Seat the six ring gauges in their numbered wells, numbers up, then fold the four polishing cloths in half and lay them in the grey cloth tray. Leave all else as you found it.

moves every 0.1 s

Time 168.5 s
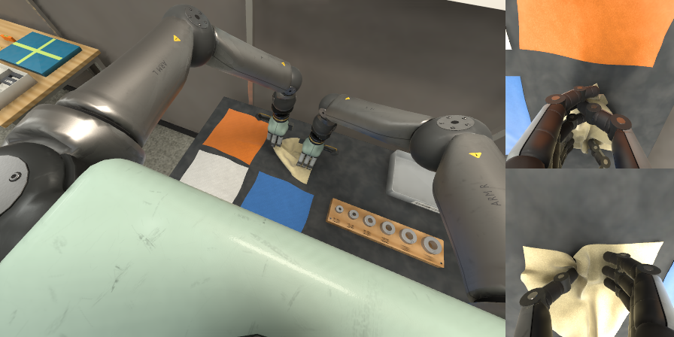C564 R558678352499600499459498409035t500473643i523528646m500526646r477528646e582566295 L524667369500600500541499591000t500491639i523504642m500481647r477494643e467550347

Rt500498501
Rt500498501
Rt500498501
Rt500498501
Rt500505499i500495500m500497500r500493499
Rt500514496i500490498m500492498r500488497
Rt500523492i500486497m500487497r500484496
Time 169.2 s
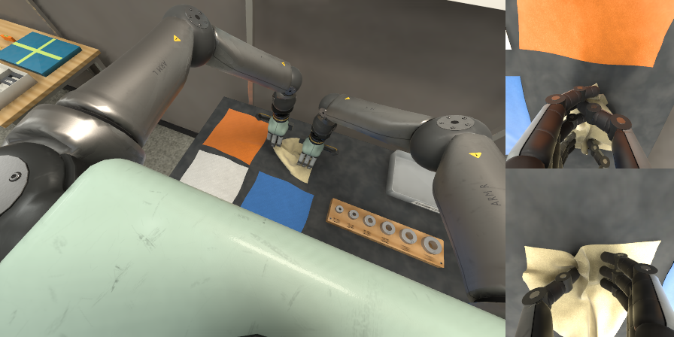C564 R558678352499600499459499409023t500479642i523522645m500520645r477520645e582566294 L524667369500600500541499591000t500491639i523504642m500481647r477494643e467550347

Rt500521492i500485496m500487497r500486497
Rt500516494i500488497m500489498r500489498
Rt500510497i500490498m500491498r500491499
Rt500507498i500492499m500491498r500493499
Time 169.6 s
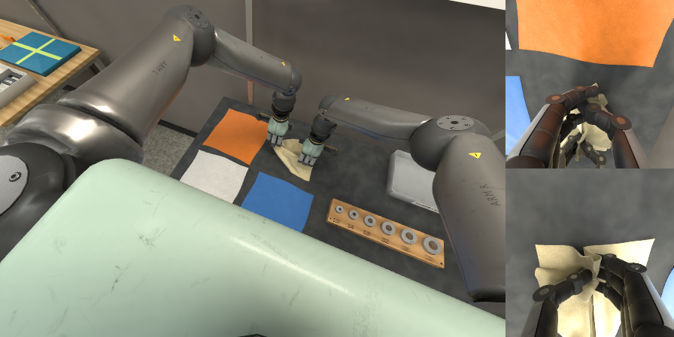C564 R558678352500600499459499409000t500496637i523507642m500512644r477507643e582566294 L524667369500600500541499591000t500491639i523504642m500481647r477494643e467550346

Rt500507499i500494500m500490498r500494499
Rt500508498i500495500m500489497r500495499
Rt500509497i500496499m500488496r500495499
Rt500510496i500496499m500486496r500495499
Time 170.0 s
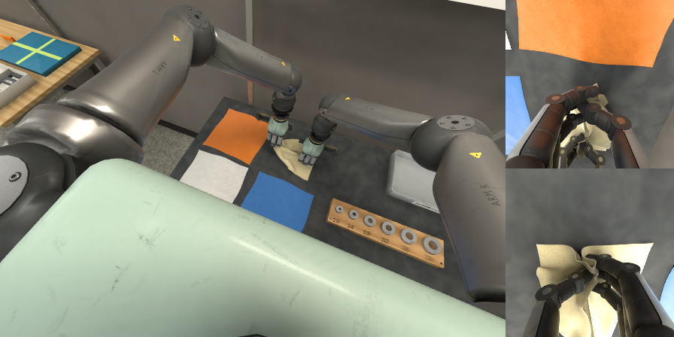C564 R558678352500600499459499409000t500497639i523502642m500512646r477502642e582566294 L524667369500600500541499591000t500491639i523504642m500481647r477494643e467550346

Rt500509496
Rt500508497i500498500m500487496r500498500
Rt500506498i500500501
Rt500504499i500501502m500489497r500500501
Rt500502500i500502502m500490497r500501501
Rt500500501i500502502m500491498r500502502
Rt500498502i500503502m500492498r500502502
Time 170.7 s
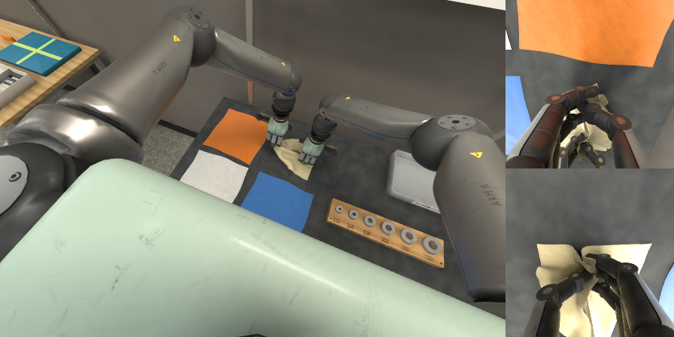C564 R558678352500600499459499409000t500495641i523503644m500511647r477502644e582566294 L524667369500600500541499591000t500491639i523504642m500481647r477494643e467550347

Rt500497502m500494498r500503501
Rt500496502i500502501m500494498r500502501
Rt500496503i500502501m500495499
Rt500496502i500502501m500496499r500502501
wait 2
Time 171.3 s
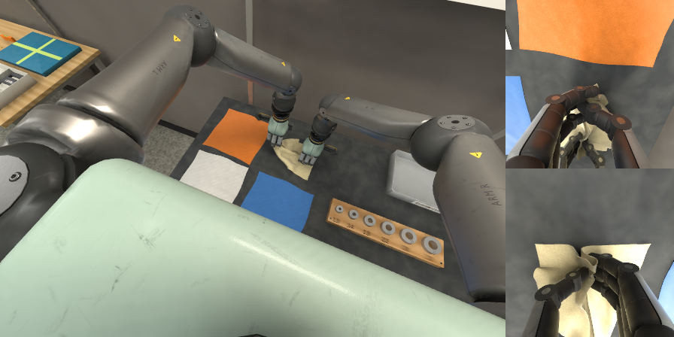C564 R558678352499600499459499409003t500490644i523506646m500510647r477506646e582566295 L524667369500600500541499591000t500491639i523504642m500481647r477494643e467550347

Rt500500501m500496499
Rt500504498i500498499m500494498r500498499
Rt500508496i500496498m500492497r500495498
Rt500510496i500495498m500491497
Rr500496499
hold
